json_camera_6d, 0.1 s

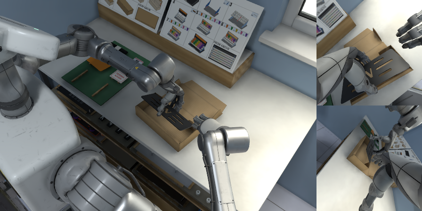R 190 126 1141, 23 42 88, -60 -65 46, 104, tips 7 -26 126, 25 129 124, 7 129 125, -12 129 121. L 43 22 1246, -26 83 50, -68 21 -71, 82, tips 10 -1 134, 25 -98 136, 7 -99 136, -11 -99 131. Base. Camera 1854, 1 -64 -77
{"right": {"position": [0.190, 0.126, 1.141], "rotation": [-0.764, 0.637, -0.105, -0.604, -0.649, 0.462], "gripper": 0.104, "thumb": [0.007, -0.026, 0.126], "index": [0.025, 0.129, 0.124], "middle": [0.007, 0.129, 0.125], "ring": [-0.012, 0.129, 0.121]}, "left": {"position": [0.043, 0.022, 1.246], "rotation": [0.686, 0.522, -0.506, -0.678, 0.207, -0.706], "gripper": 0.082, "thumb": [0.010, -0.001, 0.134], "index": [0.025, -0.098, 0.136], "middle": [0.007, -0.099, 0.136], "ring": [-0.011, -0.099, 0.131]}, "base": [0.000, 0.000, 0.000]}

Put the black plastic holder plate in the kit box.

{"right": {"position": [0.190, 0.126, 1.141], "rotation": [-0.764, 0.637, -0.105, -0.604, -0.648, 0.463], "gripper": 0.104, "thumb": [0.007, -0.027, 0.125], "index": [0.025, 0.129, 0.124], "middle": [0.007, 0.129, 0.124], "ring": [-0.012, 0.129, 0.121]}, "left": {"position": [0.044, 0.027, 1.255], "rotation": [0.690, 0.520, -0.503, -0.671, 0.201, -0.713], "gripper": 0.067, "thumb": [0.009, -0.014, 0.134], "index": [0.024, -0.092, 0.137], "middle": [0.006, -0.094, 0.135], "ring": [-0.011, -0.097, 0.131]}, "base": [0.000, 0.000, 0.000]}
